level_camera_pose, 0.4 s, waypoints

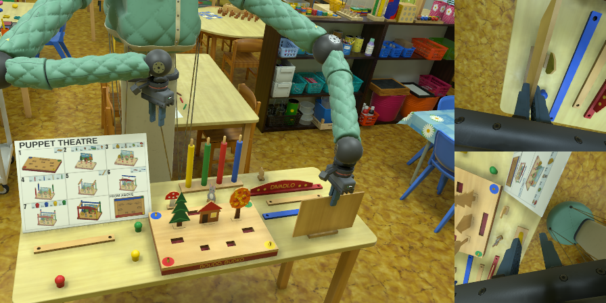R -169 688 1267, 0 100 -1, -80 0 60, 32. L 460 848 1106, 0 100 0, -33 0 94, 5. Camera 1006, 6 53 85, 99 -11 0
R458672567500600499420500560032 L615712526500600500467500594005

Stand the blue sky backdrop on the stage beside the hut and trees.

L604689527500600500498500600000
